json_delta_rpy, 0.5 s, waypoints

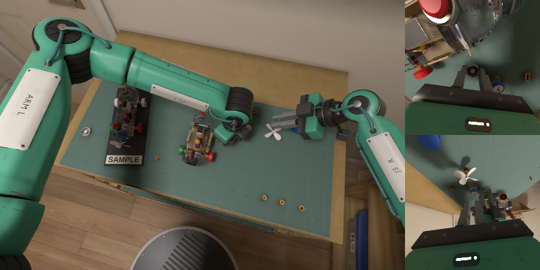R 649 59 108, -25 67 -70, -94 -35 0, 12. L 562 154 23, 0 -1 -100, 99 -17 0, 29. Base. Camera 306 61 700, 29 24 -93, 58 -82 -3

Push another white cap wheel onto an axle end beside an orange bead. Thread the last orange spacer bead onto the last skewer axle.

{"right": {"position": {"x": 0.1, "y": -0.1, "z": -0.1}}, "left": {"position": {"x": 0.1, "y": 0.2, "z": 6.1}, "grip": 0.42}, "base": {"forward": 0.1, "left": 0.0, "turn_left": 0.0}}
